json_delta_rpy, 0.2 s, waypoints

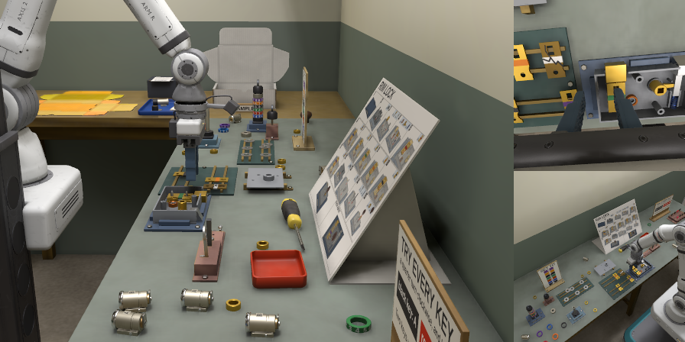R 37 -391 68, 0 1 -100, -100 3 0, 36. Base. Camera -1219 -508 452, 96 -2 -29, -2 -100 0

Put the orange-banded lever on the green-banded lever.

{"arm": {"position": {"x": 48.7, "y": -24.5, "z": 5.9}, "rotation": {"roll": -0.1, "pitch": -0.2, "yaw": 0.0}, "grip": 0.34}}
